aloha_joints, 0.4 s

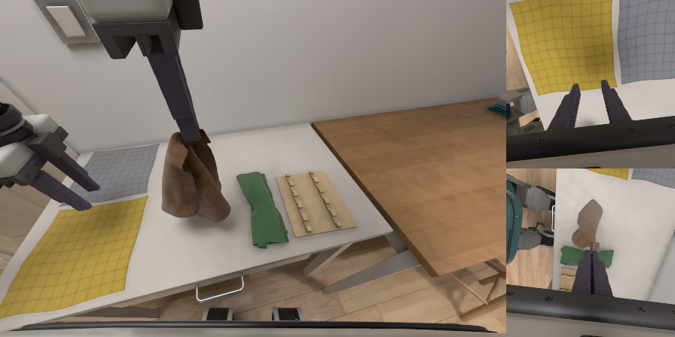R joints 125 -5 -83 74 -61 101 -19, 362 95 1109, 6 1 -100, 97 22 7, 2. L joints 112 81 -98 120 99 -100 -38, 356 375 937, 1 0 -100, 97 23 1, 40. Torso joints 293. Base. Head 0 48. Camera 149 0 1260, 67 0 -74, 0 -100 0
[1.954, 1.417, -1.714, 2.087, 1.733, -1.745, -0.659, 0.31, 2.178, -0.079, -1.451, 1.299, -1.058, 1.756, -0.334, 0.02, 0.293, 0.000, 0.000, 0.000, 0.002, 0.839]

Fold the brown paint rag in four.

[1.945, 1.419, -1.717, 2.107, 1.730, -1.733, -0.642, 0.31, 2.157, -0.073, -1.459, 1.325, -1.061, 1.738, -0.321, 0.00, 0.293, 0.000, 0.000, 0.000, 0.003, 0.839]
